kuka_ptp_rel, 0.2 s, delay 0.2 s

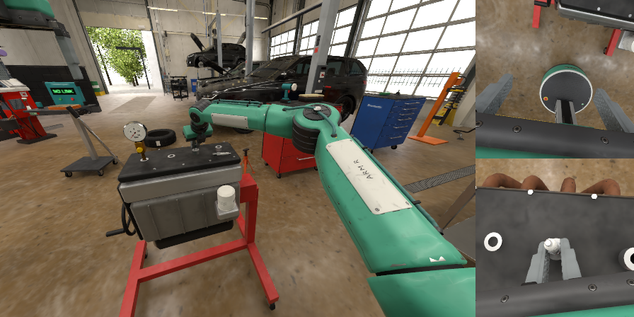R joints 112 14 -110 60 98 -57 32, 845 -57 45, 55 16 -82, 27 -96 0, 16. L joints 148 16 -135 50 144 -111 22, 616 236 335, 0 0 -100, 0 -100 0, 110. Torso joints 447. Camera 145 -28 336, 84 -28 -47, -32 -95 0

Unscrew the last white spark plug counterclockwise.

R: PTP_REL {A1 -4.19, A2 -0.62, A3 7.46, A4 -7.33, A5 6.19, A6 -5.77, A7 -23.87}
R: GRIP(0.0)
L: PTP_REL {A1 0.00, A2 0.01, A3 0.01, A4 0.05, A5 0.00, A6 0.03, A7 0.02}
